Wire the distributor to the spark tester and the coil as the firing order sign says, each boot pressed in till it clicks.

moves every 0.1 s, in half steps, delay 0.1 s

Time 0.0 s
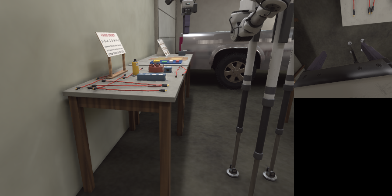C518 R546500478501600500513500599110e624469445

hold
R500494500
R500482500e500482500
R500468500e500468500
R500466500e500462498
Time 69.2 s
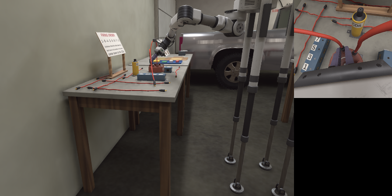C518 R505549626434574486478499598013e557472551

R500520500
hold
R500514500
hold
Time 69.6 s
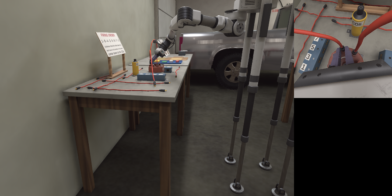C518 R505551626433573486478499598013e557474552

hold
hold
R498520500500500496500e498504506
R498530500500500494500e498506502
R496534498
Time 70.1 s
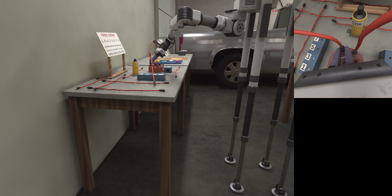C518 R505551626433573486478499598013e556474552

R496538498
R496536500501500492500
R498528500
R498518500500500494500
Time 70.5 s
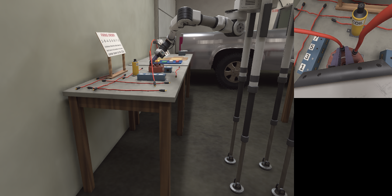C518 R505553626433573486478499598013e556474553

R500506500500500496500
R500502500
R500498500500500498500
hold
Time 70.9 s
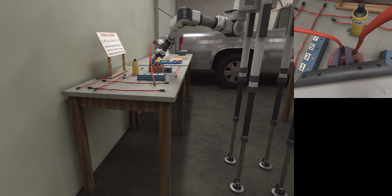C518 R505553626434573485478499598013e556474552

hold
hold
R500498500500500500510
hold
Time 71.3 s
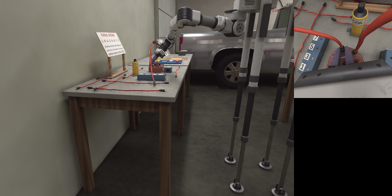C518 R505553626434574485478499598013e556474552

hold
hold
hold
hold
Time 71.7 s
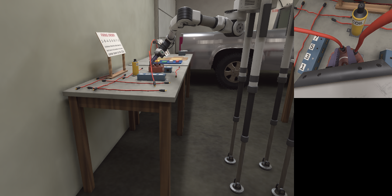C518 R505552626434574486478499598023e556474552

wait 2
R504498500
R508496501
R516492501
R526488500500502498520
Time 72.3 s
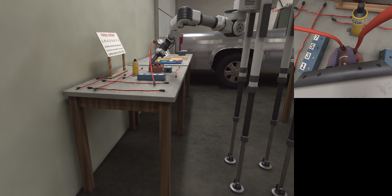C518 R506552626434574486478499598023e556474552

R537482493500506494500e512476479
R544478479503512486500e521468458
R549472460504518476500
R553468440503526466500
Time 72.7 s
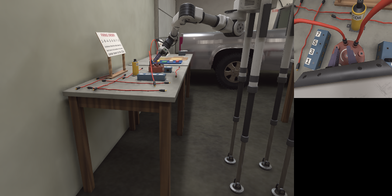C518 R514548623438578490484499599031e559470548

R553470418501534460500e570486371
R546472401499542456500e581510364
R537480391497548458500
R523486383495552463500
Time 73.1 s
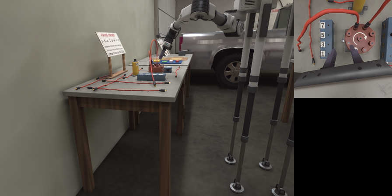C518 R524542607461592503508500600043e572467524

R511498381492556471500
R500506376492560479500
R492512375491562483500e565528441
R486516375491564487500e556524454
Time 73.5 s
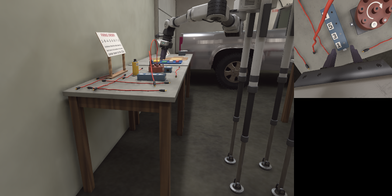C518 R526541583481598510546500589043e588471506

R484520376491564489500e543524467
R481526380489564489500e530526476
R475534386485562491500e511524489
R468542395483562491500e494522500
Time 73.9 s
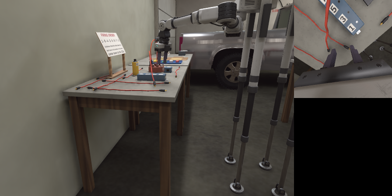C518 R523546558493599510580499560043e597477498

R461554405481560492500e479522508
R458564418479556492500e469524516
R459568437478548494500e462522521
R464566453480540496500
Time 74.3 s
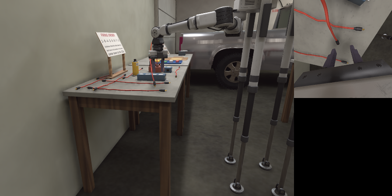C518 R515557540501600499597500525043e594482499

R472554472486530499500
R481540486490520501500
R490524497
R496512504
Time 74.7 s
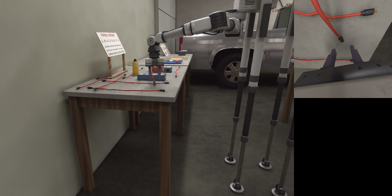C518 R510567534501599490600500506043e589486502

R498504502
hold
R500500500
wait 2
R500504504500500500484
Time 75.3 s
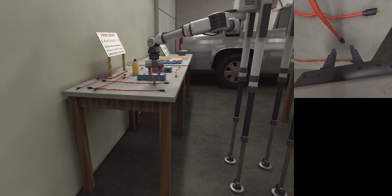C518 R510568535500599489600500506043e588487503

R501510508502500498500
R503518514
R503522516502500500500
R501524518
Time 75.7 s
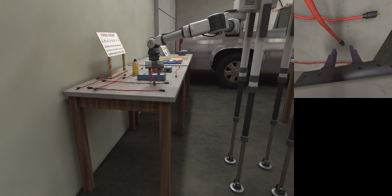C518 R510570536501600490600500506033e587488503

R499522514502500500500
R499516510
R500510506
hold
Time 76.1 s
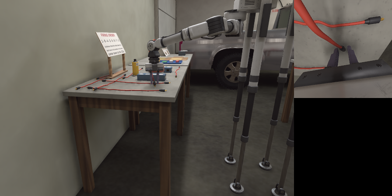C518 R510574539501600491600500506027e586491504

R500502502
R500500500500500500472e498494502
Re498492502
hold
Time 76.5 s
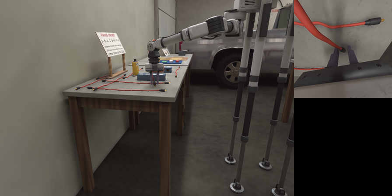C518 R510575539501600491600500506027e586491504

hold
R500500500
hold
hold
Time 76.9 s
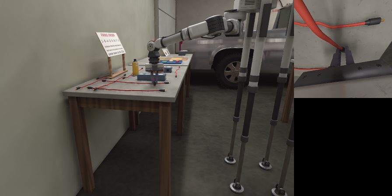C518 R510575539501600491600500506014e586491504

hold
R500496500
R500492502
R500482506502500500500
R501472514506500500500
R502462530514498501500
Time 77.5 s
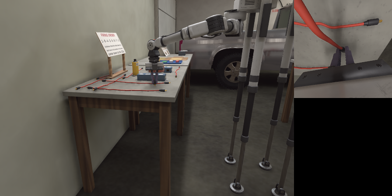C518 R510572540501600492600500506014e586490504

R504456550524496502500
R506456575536494503500
R507456593544492503500e519520485
R508460609552490506500e521534486
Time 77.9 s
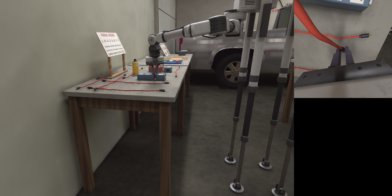C518 R511564552499599511600500509014e589491502

R507462617556490506500e521550488
R509468617558490507500e523568490
R507474611554490508500e518570495
R507484595544490507500e520566498
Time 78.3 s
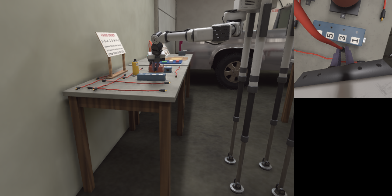C518 R512556575493588546599500516014e592500500

R506494575536492507500e516560501
R504502550524494506500
R502510530514496503500
R501510514
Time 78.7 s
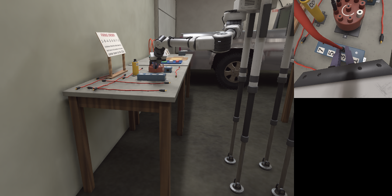C518 R513555589486576564598500522014e596511500

R502510506502500500500
hold
hold
hold
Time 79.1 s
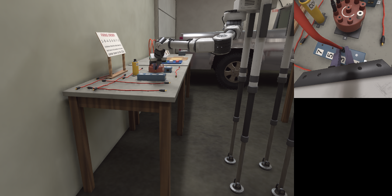C518 R513557590485574565598500522014e596514500

R498508502
R496514504
R496518506
R496518504
R498516502
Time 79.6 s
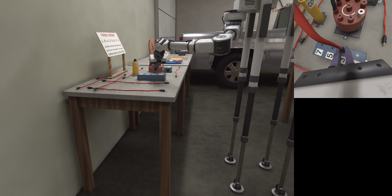C518 R513559590486575565598500522014e595515501

R500516500
R500516500
R500518500
R500518502
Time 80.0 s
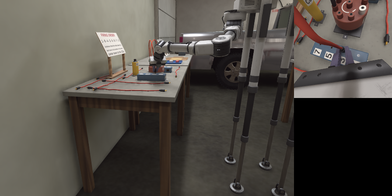C518 R513561591485574565598500522014e596517501

hold
hold
R498522502e496500504
R498532504
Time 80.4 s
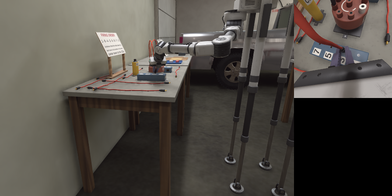C518 R513562590485574566598500522014e596518502

R498536504496500500500
R498540506
R498538506494500498500
R498530504
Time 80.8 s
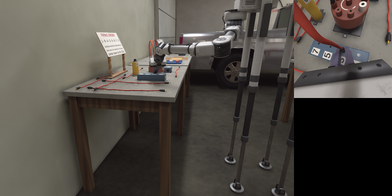C518 R513564590485574566598501522014e596518502

R498520504496500498500
R498510502
R498504502498500498500
R498500502
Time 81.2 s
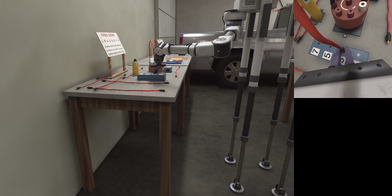C518 R513564590485574566598500522014e596518502

R498500502500500500500
hold
hold
R498500502500500500510
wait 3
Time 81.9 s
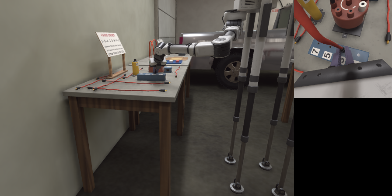C518 R513564590486574565598500521014e596518502

R498500500
hold
hold
hold
R500498498
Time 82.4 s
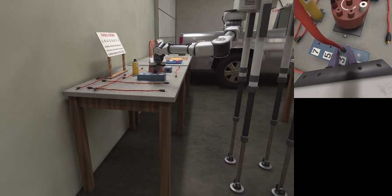C518 R513564591486574565598500521024e596518502

R503496492
R503492482
R506488474498498500520e515484485
R511484465492492499500
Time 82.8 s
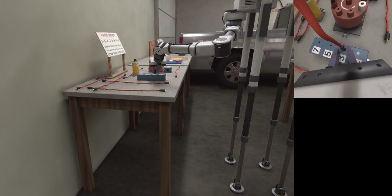C518 R513563588486574565598500522024e597518501

R515482459486486497500
R518482453477478492500
R522482454467470487500
R524486454459462483500
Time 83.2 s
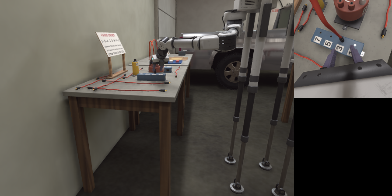C518 R516559580481582554594500533044e601510497

R528492456456456478500e474392504
R525500458454454472500e460400519
R525504458456452468500e451412532
R525508458459452465500
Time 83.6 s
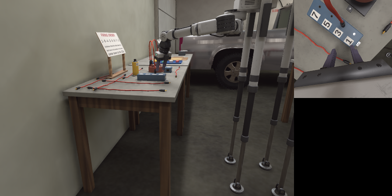C518 R521558571485597521580500560044e597490497

R527510458461450461500
R525510460465450457500
R525512460469452455500
R525512462474454452500e448498546
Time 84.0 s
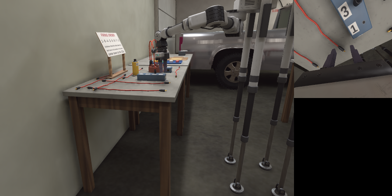C518 R527560562510599494555499584044e586479505

R523510466476454450500e448508548
R518510473480456448500e450522548
R516514481484458449500
R511516489489464455500
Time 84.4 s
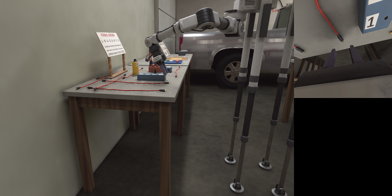C518 R531562556547587488526499597044e576481514

R507518492493470461500e465538539
R504520496496480472500e471524536
R502520498497488482500e482512527
R502516500499494492500e489508515
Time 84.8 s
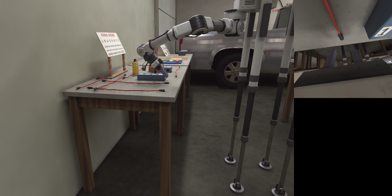C518 R532566554569573495507500600044e569488522

R500510500
hold
R500502500500500500500
hold
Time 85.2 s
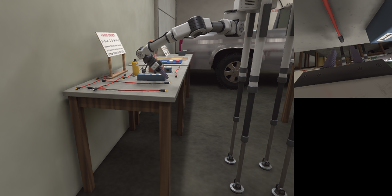C518 R532568554571571496505500600044e567490524

hold
R498506500500500496484
R498514500500500494500
R498524502501498490500
R500530502499498488500
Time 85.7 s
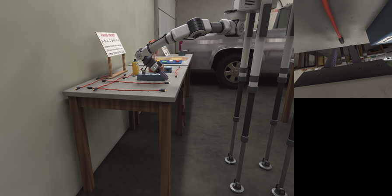C518 R532569554573569497505500600032e566492526

R500530502
R500526500498500496500
R500518500
R500512500
